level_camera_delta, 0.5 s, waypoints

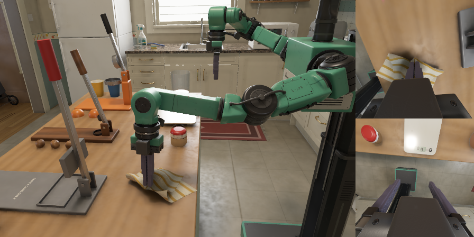R 153 265 1054, 0 100 0, 10 0 99, 80. L -95 450 583, -4 99 -13, -97 0 25, 2. Camera 485, -1 41 91, 100 2 0

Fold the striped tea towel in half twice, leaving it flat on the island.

R499500500500500500500 L500514500500500500503
